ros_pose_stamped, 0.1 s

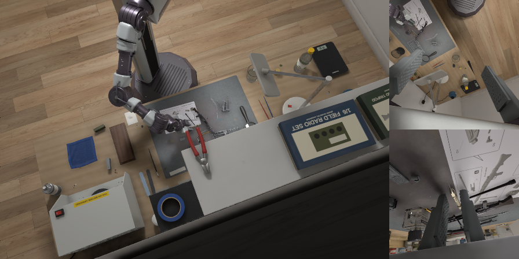R 448 -425 759, 36 35 -86, -70 72 0, 20. L 371 -74 1496, 0 0 -100, 0 100 0, 104. Camera 683 -873 2376, -12 26 -96, 91 42 0
right_pose: {position: {x: 0.4481, y: -0.4249, z: 0.7594}, orientation: {x: -0.362, y: 0.895, z: 0.098, w: 0.241}}
right_gripper: {position: 0.0201}
left_pose: {position: {x: 0.3714, y: -0.0739, z: 1.4958}, orientation: {x: 0.000, y: -1.000, z: -0.001, w: 0.001}}
left_gripper: {position: 0.1040}

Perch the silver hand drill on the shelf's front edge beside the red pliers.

right_pose: {position: {x: 0.4483, y: -0.4236, z: 0.7562}, orientation: {x: -0.359, y: 0.898, z: 0.096, w: 0.237}}
left_pose: {position: {x: 0.3714, y: -0.0739, z: 1.4958}, orientation: {x: 0.000, y: -1.000, z: 0.000, w: 0.000}}
